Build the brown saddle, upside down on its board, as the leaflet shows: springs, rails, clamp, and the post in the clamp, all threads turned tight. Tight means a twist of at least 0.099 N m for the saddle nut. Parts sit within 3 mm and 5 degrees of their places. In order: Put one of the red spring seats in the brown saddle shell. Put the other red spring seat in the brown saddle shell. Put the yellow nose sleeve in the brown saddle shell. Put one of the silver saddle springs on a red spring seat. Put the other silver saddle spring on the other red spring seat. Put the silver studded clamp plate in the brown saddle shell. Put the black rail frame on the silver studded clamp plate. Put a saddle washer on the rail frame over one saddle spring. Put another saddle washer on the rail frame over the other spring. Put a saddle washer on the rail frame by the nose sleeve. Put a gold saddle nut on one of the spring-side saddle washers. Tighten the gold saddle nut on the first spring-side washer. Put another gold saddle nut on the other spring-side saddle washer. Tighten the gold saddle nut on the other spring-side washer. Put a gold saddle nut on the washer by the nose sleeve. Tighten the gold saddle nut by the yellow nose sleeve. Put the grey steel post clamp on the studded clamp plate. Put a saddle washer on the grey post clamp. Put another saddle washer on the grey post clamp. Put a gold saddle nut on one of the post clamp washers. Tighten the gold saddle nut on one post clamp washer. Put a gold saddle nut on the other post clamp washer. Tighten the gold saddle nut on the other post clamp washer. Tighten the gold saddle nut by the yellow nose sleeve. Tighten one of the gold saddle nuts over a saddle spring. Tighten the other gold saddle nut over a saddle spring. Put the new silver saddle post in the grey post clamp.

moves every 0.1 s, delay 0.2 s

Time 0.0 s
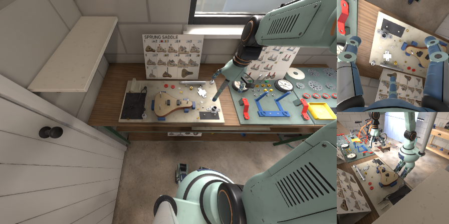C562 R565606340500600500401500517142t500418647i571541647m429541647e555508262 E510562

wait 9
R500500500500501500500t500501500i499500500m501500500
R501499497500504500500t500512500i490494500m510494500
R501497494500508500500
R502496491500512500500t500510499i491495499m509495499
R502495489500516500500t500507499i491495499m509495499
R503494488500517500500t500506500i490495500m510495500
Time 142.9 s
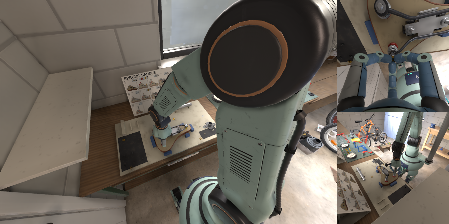C550 R491646322500600500594500467007t500489633i511506633m489505633e524513285 E478551

R501500500500479500500t500497500i503502500m497502500
R501500500500456500500t500495500i505503500m495503500
R500500500500447500500i503502500m496502500
R500500500500444500500
R500501500500444500500m500501500
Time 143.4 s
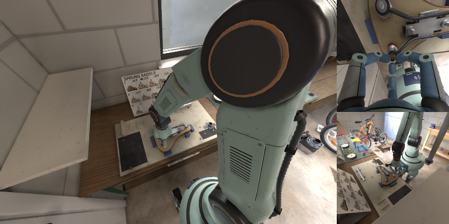C550 R491646322500600500598500480015t500485633i514508633m486507633e524513284 E478551

R500501500500445500500
R500500500500444500500
R500500500499445500500
R500500500499446500500
R500500500500444501500
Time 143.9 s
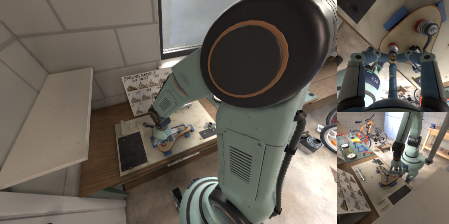C550 R491647322501600500573499569017t500484633i514508633m486508633e524513284 E478551

R500500500500445501500
R500500500500446500500
R500501500500444500500
R500501500500444500500
R500500500500445500500
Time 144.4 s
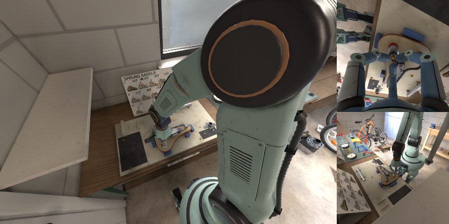C550 R491647322500600500479500598017t500484633i514508633m486508633e524513284 E478551

R500500500500445500500
R500500500500444500500
R500500500500445500500
R500500500500445500500
R500500500500444500500
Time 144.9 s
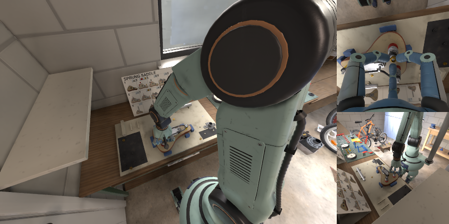C550 R491647322499600500402499520017t500484633i514508633m486508633e524513284 E478551

R500501500500445500500
R500501500500445500500
R500500500500444500500
R500500500500447500500
R500500500500456500500
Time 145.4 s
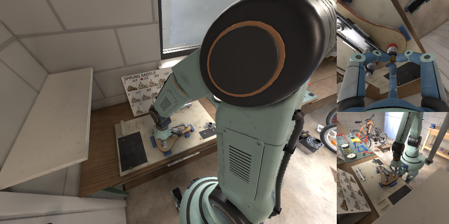C550 R491647321500600500434500425017t500484633i514508633m486508633e524514285 E478551

R500500500500468500500t500505500i496498500m504498500
R500500500500482500500
R500500500500494500500t500505500i496498500m504497500
Rt500499500i495497500m504497500
Rt500499500m500499500
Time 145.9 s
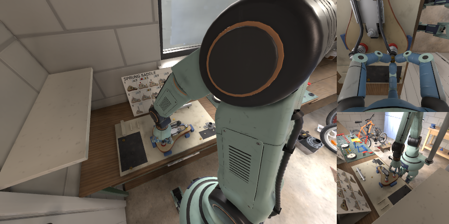C550 R491647322500600500489500401010t500487633i511507633m488507633e524514285 E478551

Ri495497500
Rt500504498i496498497m505498497
R499501501500501500500i496498496m506497496
R499501501500506500500t500505497m507497495
R499501501500511500500i495497495m507496495
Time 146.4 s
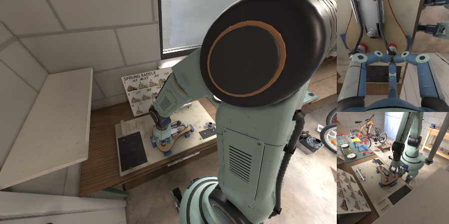C550 R491647321500600500489500401008t500487633i509505633m488506633e524514285 E478551

R499501501500513500500t500505497i494496495m507496495
R500500501500516500500i493495494m508496495
R500500501501531500500t500505497i492494494m509495494
R500500501501547500500t500506496i491494493
R500501501500554500500i491493493m510495493
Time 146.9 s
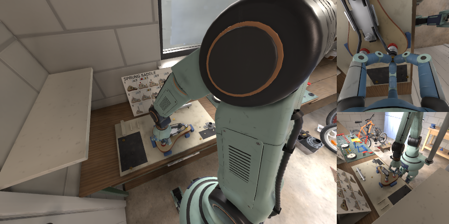C550 R491647322500600499469499405008t500488632i509506633m489506633e524514285 E478551

R500501501500556500500t500507496i490493492
R500501501500556500500t500507495i489492491m512494492
R500501501500556500500
R500501501500555500500t500508495m513493491
R500501501500556500500
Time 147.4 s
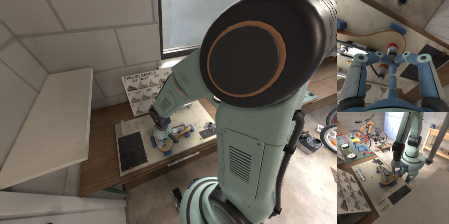C550 R491647322500600500402500481007t500488632i509506633m489506633e524514285 E478551

R501501501500555500500
R501501501500556500500
R501501501500557500500
R501501501500556500500
R501501500500555500500
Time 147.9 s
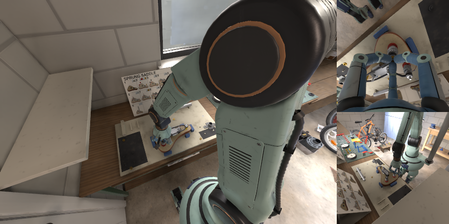C550 R491647322500600501435499576007t500488633i510506633m490506633e524514285 E478551

R501501500500556500500
R501501500500556500500
R501501500500556500500
R501501500500557500500
R501501500500556500500
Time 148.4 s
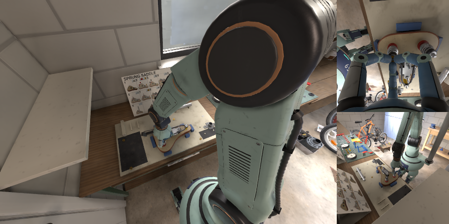C550 R491647322500600500532499595007t500488633i510506633m490506633e524514285 E478551

R500501500500556500500
R500501500500555500500
R500501500500556500500t500508494i488492490m513495490
R500501500500555500500
R500501500500556500500
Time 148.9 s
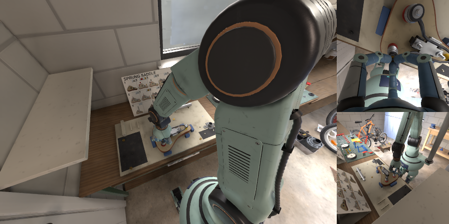C550 R491647322500600500598500519007t500488633i509506633m490506633e524514285 E478551

R500501500500551499500t500506496i491493493m510496493
R500501500500532499500t500502499i497498498m504498498
R500501500500508500500t500499500i501501500m499500500
R500501500500479500500t500496500i503502500m497502500
R500501500500456500500t500495500i504502500m496503500
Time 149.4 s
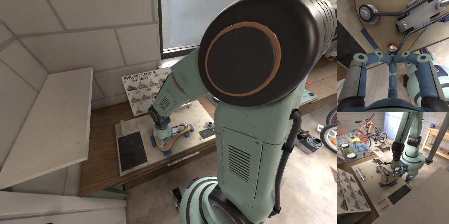C550 R491647322500600499582500442007t500488633i510506633m490506633e524514285 E478551

R500500500500446500500
R500500500500444501500i503501500
R500500500500445501500m499500500
R500500500500445500500
R500500500500445500500
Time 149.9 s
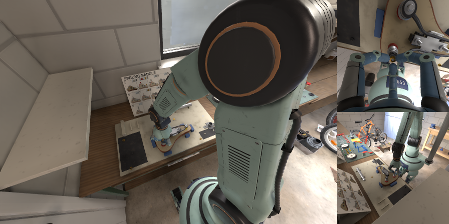C550 R491647322500600500597500524017t500483633i514508633m486508633e524514285 E478551

R500500500500444500500
R500500500500445500500
R500500500500445500500
R500500500499445500500
R500500500499445500500
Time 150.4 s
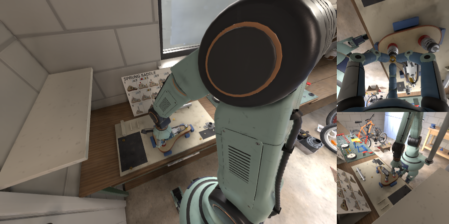C550 R491647322500600501528499596018t500483633i514508633m486508633e524514285 E478551

R500500500500446500500
R500500500500445500500
R500500500500444500500
R500500500500444500500
R500500500500444500500
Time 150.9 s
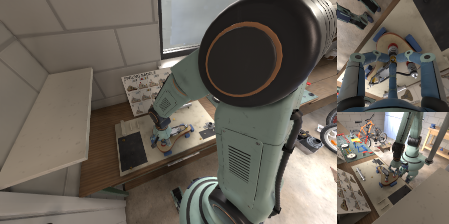C550 R491647322500600500432500573018t500483633i514508633m486508633e524514285 E478551

R500500500500445500500
R500500500499445500500
R500500500499445500500
R500500500500445500500
R500500500500445500500
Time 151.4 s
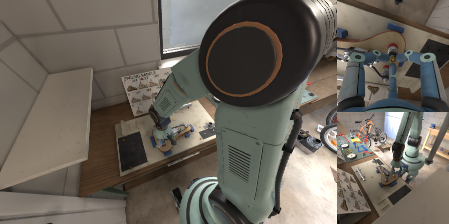C550 R491647322500600500403500476018t500483633i514508633m486508633e524514285 E478551

R500500500500445500500
R500500500500447501500
R500500500500456501500
R500500500500467500500t500505500i495497500m505497500
R500500500500482500500
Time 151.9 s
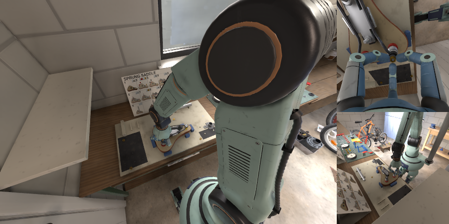C550 R491647322499600500468500405018t500483633i514508633m486508633e524514285 E478551

R500500500500494500500t500505500m505497500
R500500500500499500500t500505500i495497499m505497499
Rt500502500i499500499m501500499
Rt500502498i495497497m506497496
Rt500502497i495497496m506497495
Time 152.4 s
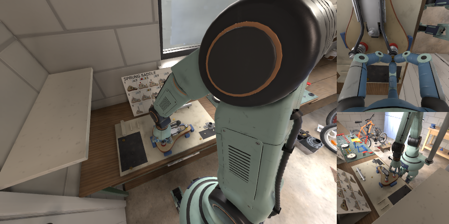C550 R491647322500600500491500400008t500488633i510506633m489506634e524514285 E478551

R500501500500501500500
R500501500500506500500t500503498i494497496
R500501500500511500500t500504498m507497496
R500501500500514500500t500504497i493496495m508496495
R500501500500519500500t500505496i492496494
R500501500500533500500i491496494m509496494
R500501500500547499500t500506496i491495494
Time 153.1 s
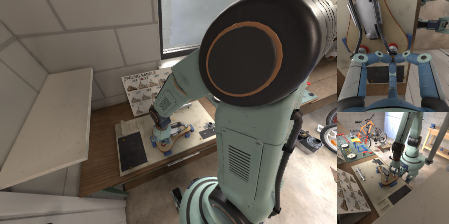C550 R491647322499600500477500403007t500488632i510505633m490505633e524514285 E478551

R500501500500555499500i490495493m510495493
R500501500500556500500t500507495i489494492m511494492
R500501500500555500500
R500501500500556500500t500508494i488494491m512494491
R500501500500557500500
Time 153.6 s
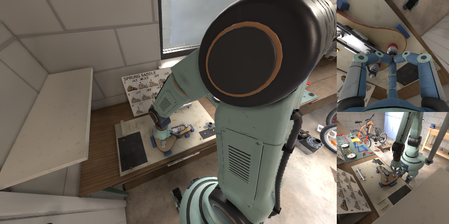C550 R491647322500600500412500452007t500488632i510505633m490505633e524514285 E478551

R500501500500556500500
R500501500500555500500
R500501500500554500500
R500501500500555500500
R500501500500555500500
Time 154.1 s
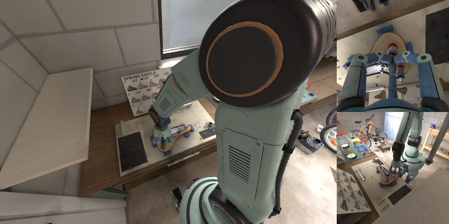C550 R491647322500600501415499553007t500488632i510505633m490505633e524514285 E478551

R500501500500556500500
R500501500500555500500
R500501500500556500500
R500501500500555500500
R500501500500556500500
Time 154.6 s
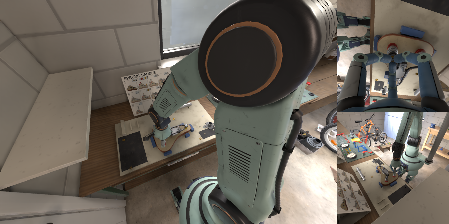C550 R491647322500600501492499600007t500488632i510505633m490505633e524514285 E478551

R500501500500555500500
R500501500500555500500
R500501500500556500500
R500501500500556500500
R500501500500555500500
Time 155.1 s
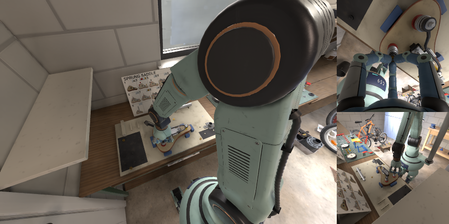C550 R491647322500600500588500548007t500488632i510505633m490505633e524514285 E478551

R500501500500555500500
R500501500500551500500t500506496i491495494m510495494
R500501500500532500500t500502499i497498498m503498498
R500501500500508500500t500499500i501501500m499501500
R500501500500479500500t500497500i503502500m497502500
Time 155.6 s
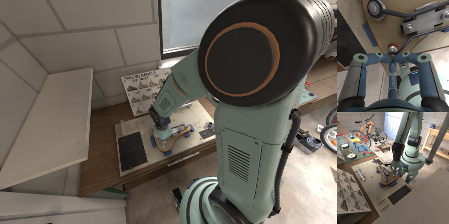C550 R491648322500600500587500450007t500488632i510505633m490505633e524514285 E478551

R500501500500456500500t500495500i504502500m496502500
R500500500500446500500t500496500
R500500500500445500500t500498500i502501500m498502500
R500500500500445500500i501501500m499501500
R500500500500445500500
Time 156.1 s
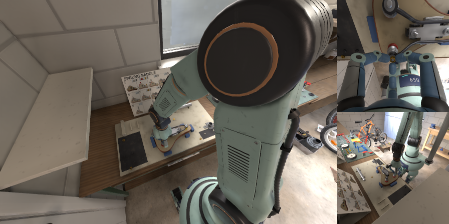C550 R491648322500600500600500492015t500484632i513507633m486507633e524514285 E478551

R500500500500445500500
R500500500499444500500
R500500500499444500500
R500500501500446501500
R500500500500445501500
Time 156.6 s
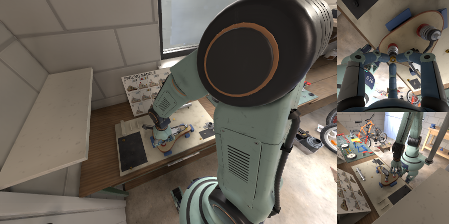C550 R491648322501600500556499583017t500483632i514508633m485508633e523514285 E478551

R500500500500445500500
R500500500500444500500
R500501500500445500500
R500501500500445500500
R500500500500445500500
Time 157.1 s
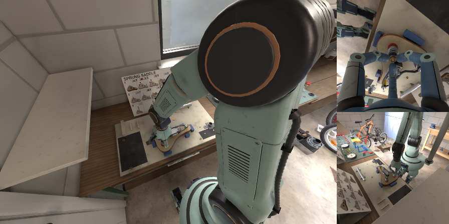C550 R491648322500600500457500590017t500483632i514508633m485508633e524514285 E478551

R500500500500444500500
R500500500500444500500
R500500500500444500500
R500500500500445500500
R500500500500445500500
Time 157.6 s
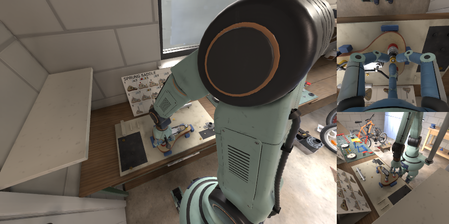C550 R491648322500600501402500519017t500483632i514508633m485508633e524514285 E478551

R500500500500445500500
R500500500500445500500
R500500500500447500500
R500500500500456500500
R500500500500467500500t500505500i496498500m505498500
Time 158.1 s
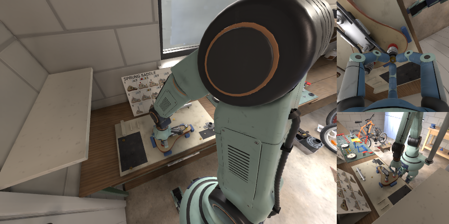C550 R491648322499600500443500418017t500483632i514508633m485508633e524514285 E478551

R500500500500482500500
R500500500500494500500t500505500i496498500m505498500
Rt500504501i495497500
Rt500499500i499500500m501499499
Rt500502497i495497496m505496495
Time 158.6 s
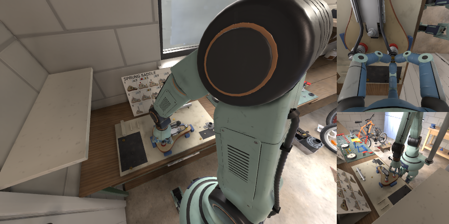C550 R491648322500600500490500400009t500488633i511506633m489507633e524514286 E478551

Rt500503497
Rt500504498m506497497
hold
R500501500500503500500
R499501500500508500500
R499501500500513500500t500504498i495497497m506496496
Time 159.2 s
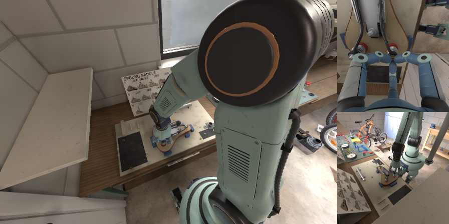C550 R491648322500600500490500400008t500488632i510506632m490506633e524514285 E478551

R500501500500515500500i494496496m507496496
R500501500500525500500t500505497i493496495m507496495
R500501500500540500500t500506497m508495495
R500501500500551500500t500506496i492495494m509495494
R500502500500556499500
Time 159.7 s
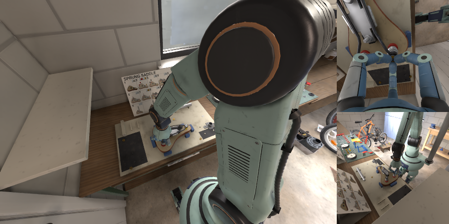C550 R491648322499600500456500410008t500488632i510506632m490506633e524514285 E478551

R500502500500555499500t500507496i490494493m510494493
R500501500500557500500t500508495i490494492m511493492
R500501500500556500500
R500502500500555500500t500509494i488493491m512493491
R500502500500555500500
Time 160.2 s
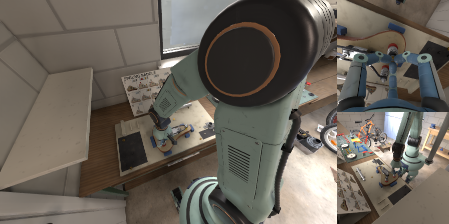C550 R491648322500600500402500482007t500488632i510506632m490506633e524514285 E478551

R500501500500556500500
R500502500500556500500
R500502500500556500500
R500502500500556500500
R500502500500555500500
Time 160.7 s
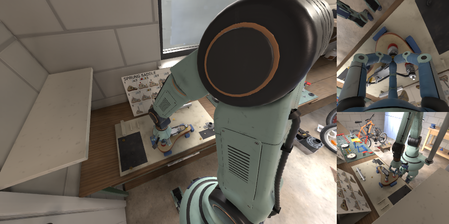C550 R491648322500600501434500575007t500489632i510506632m490506633e523514285 E478551

R500502500500556500500
R500502500500556500500
R500502500500556500500
R500502500500556500500
R500502500500556500500
